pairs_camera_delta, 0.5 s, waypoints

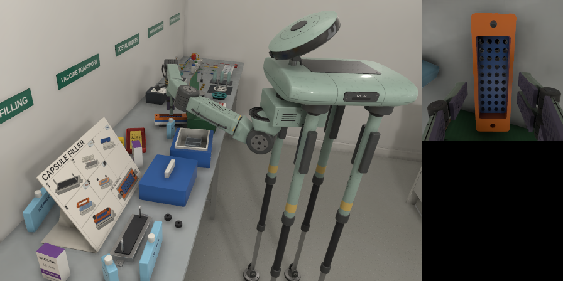R -222 -170 1790, -6 88 48, -17 -48 86, 64. Base. Camera 820, 6 -87 -48

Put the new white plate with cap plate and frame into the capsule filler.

position x=-4 y=+36 z=+20 rotation rx=+0.1 ry=+0.0 rz=-0.1 | base forward=+0 left=+0 turn_left=+0.0
